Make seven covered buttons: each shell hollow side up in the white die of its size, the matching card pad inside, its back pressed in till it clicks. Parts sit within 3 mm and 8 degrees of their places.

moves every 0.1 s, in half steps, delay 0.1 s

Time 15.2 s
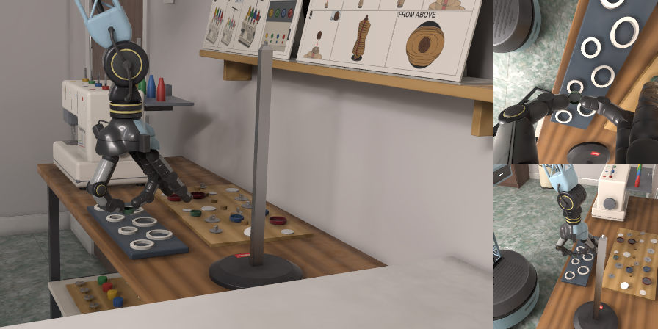C512 R449589557503600503572496569017t500477658i530619662m500518660r470619662e391420539

R500528503
R499532501
R500528500
R500520500
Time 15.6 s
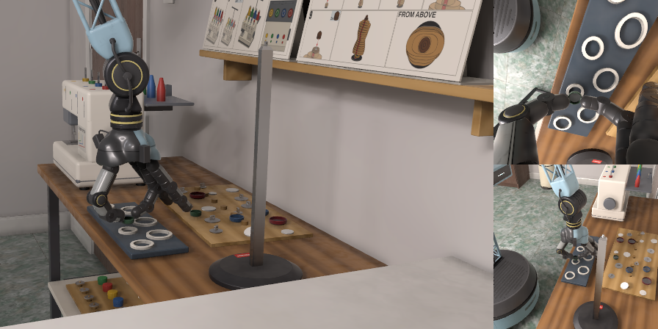C512 R449595557502600503572497569017t500477658i530619662m500518660r470619662e394425540

R500514500
hold
R500500500
hold
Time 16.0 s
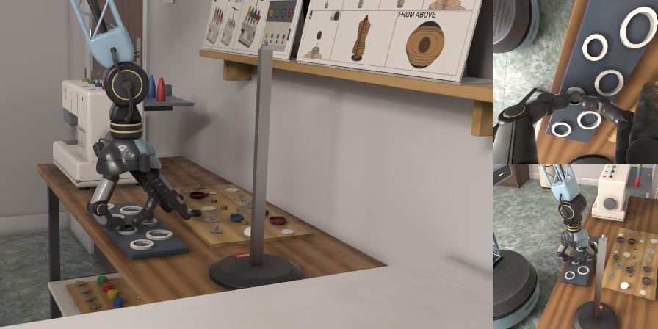C512 R449597557503600503572496569017t500477658i530619662m500518660r470619662e395426540

hold
R500502500t500501500i500501499r500501499
Rm500499500
R500498500t500499500i500501500m500501500r500501500
R500494500i500501499r500501499
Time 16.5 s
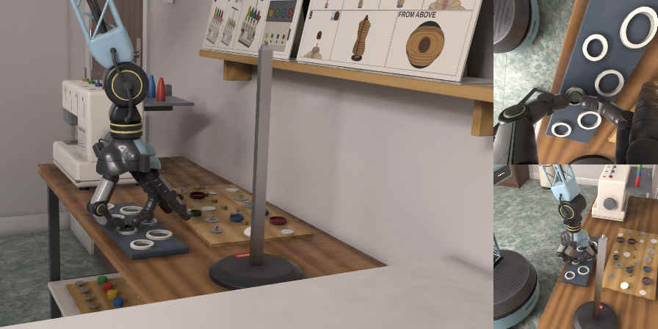C512 R449597557503600503572496569017t500477658i530617663m500518660r470617663e395426540

R500488500t500498500m500502500
R501482501t500496500i500503497m500505500r500503497
R511470512t500497500i500505496m500505500r500505496
R521464527499502501500i500505496r500505496
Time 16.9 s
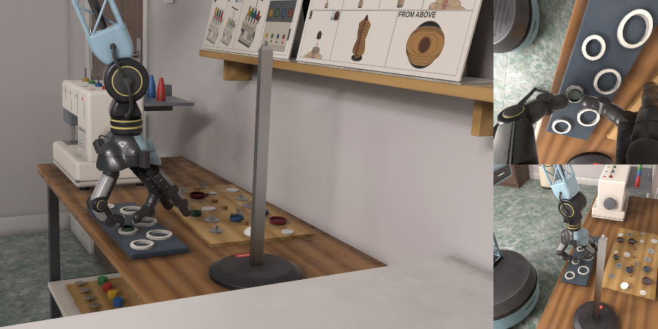C512 R450593558503600503572496569025t500474658i530621660m500522660r470621660e393424540

R542474549499504501500i500504497r500504497
R557490568499504501500
R569502579497504503500
R572506584497504503500i500501499r500501499
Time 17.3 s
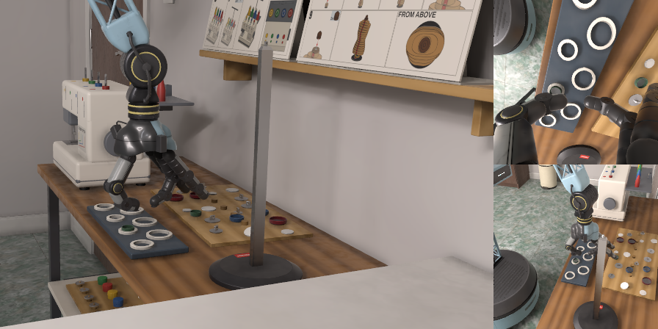C512 R459589569501600502574498567027t500474658i530623658m500524660r470623658e395428549

R569506582497506500500
R565506578499506499500i500502498r500502498
R554506565
R544506550
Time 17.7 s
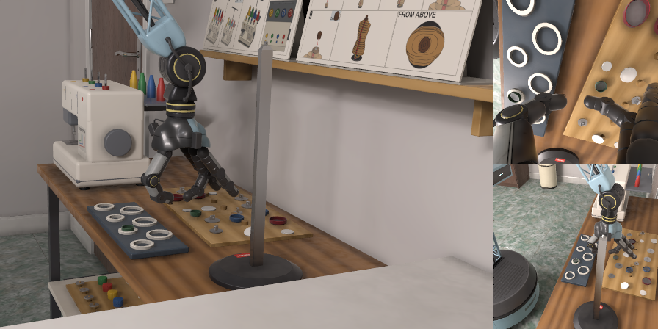C512 R475591588500600500577500564027t500473658i530623659m500524660r470623659e399440560

R530502533
R517500520500502500500
R506500508
R501500501501500499500
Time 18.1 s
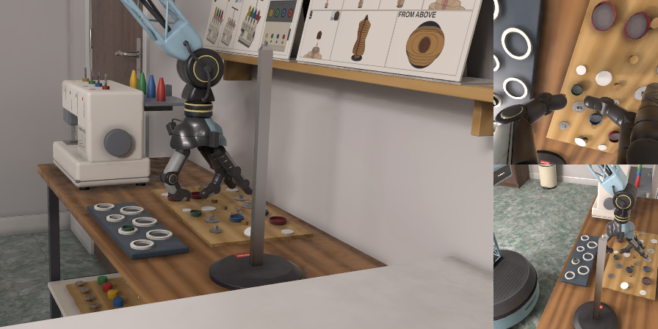C512 R480591593500600499577501563027t500473658i530623659m500524660r470623659e400444563

hold
hold
hold
hold
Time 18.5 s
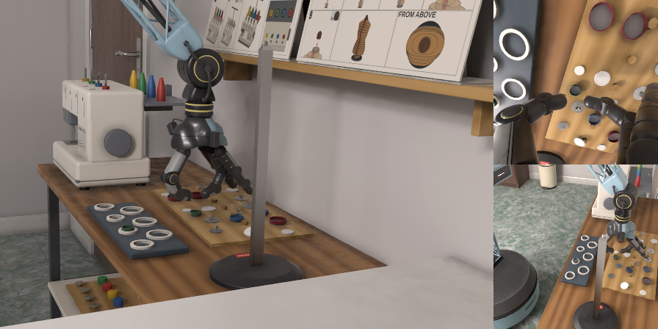C512 R479591593500600500577500564027t500473658i530623659m500524660r470623659e400444562

hold
R500506500
R500514500
R500526500
R500532500
R500528500
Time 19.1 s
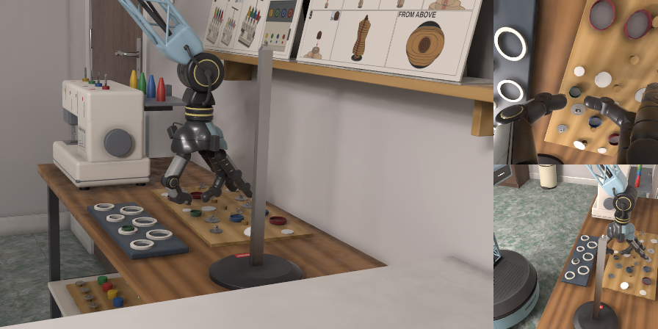C512 R480595593500600500577500564027t500473658i530623659m500524660r470623659e402447563

R500518500
hold
R500502500
hold
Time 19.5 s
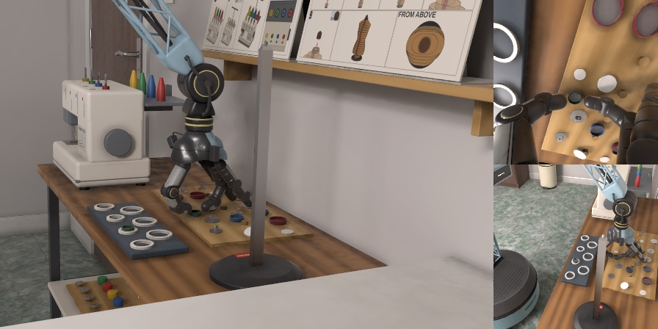C512 R480598593500600500577500564027t500473658i530623659m500524660r470623659e402449563

hold
Rt500504500i500502498m500496500r500502498
Rt500505500m500495500
Rt500505500m500495500
Rt500504500m500494500
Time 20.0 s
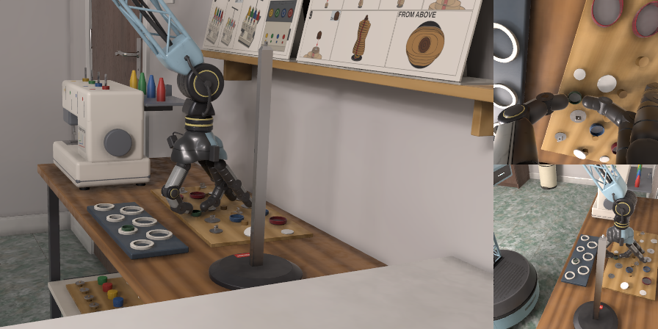C512 R480598593500600500577500564019t500477658i530622660m500520660r470622660e402449563

Rt500503500m500495500
Rt500499500i500502498m500498499r500502498
Rt500499499i500501499r500501499
Ri500500499r500500499
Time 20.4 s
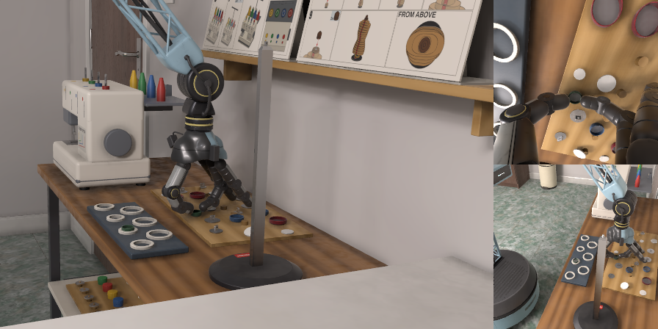C512 R480598593500600500577500564017t500477658i530621661m500518660r470621661e402449563

Rt500502499i500500499m500498499r500500499
Ri500501499r500501499
hold
R500496500
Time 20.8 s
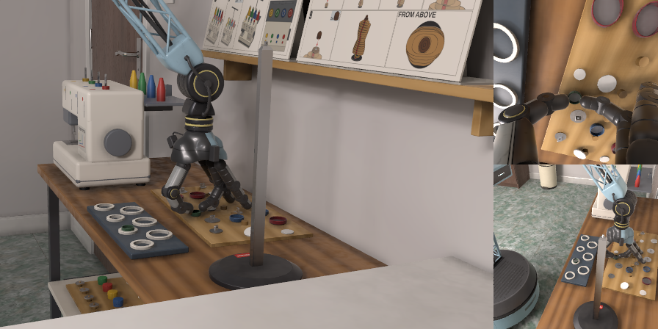C512 R480598593500600500577500564017t500477658i530617664m500518660r470617664e402449563

R500488500
R496472499
R491456498e480464504
R473450489500502500500e472448501
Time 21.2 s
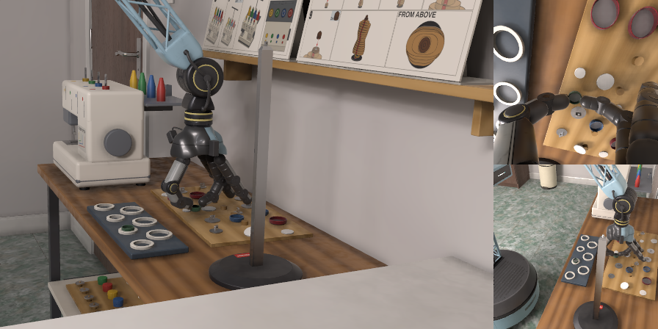C512 R479593593500600500577500564017t500477658i530617663m500518660r470617663e400444563

R444460476500504500500e464434492
R416476464500504500500e461432486
R402490460499506501500e461436486
R400498461499506501500
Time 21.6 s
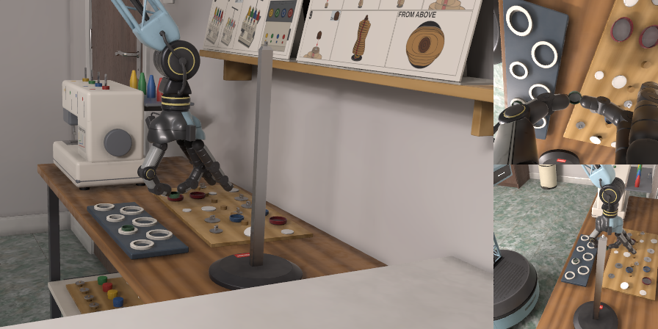C512 R460587585501600500580499560017t500477658i530617663m500518660r470617663e392430560

R405502462499504501500
R416502464499504501500
R431502469
R449502478500502503500
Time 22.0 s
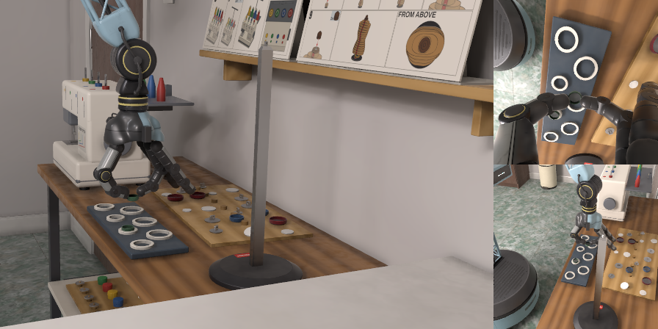C512 R443588578501600500581499558017t500477658i530617663m500518660r470617663e386421558

R468500487
R484500494
hold
R499500499
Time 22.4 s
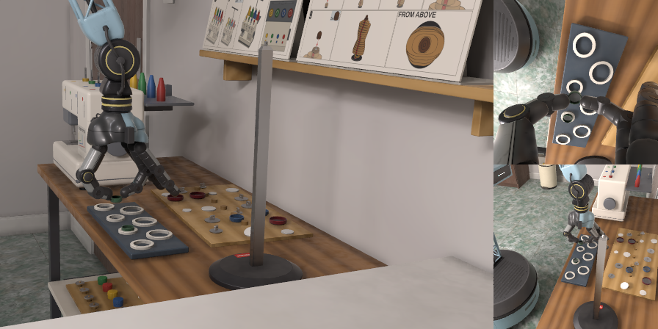C512 R440588577500600500581500558017t500477658i530617663m500518660r470617663e385419557

hold
hold
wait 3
R500504500
R500510500
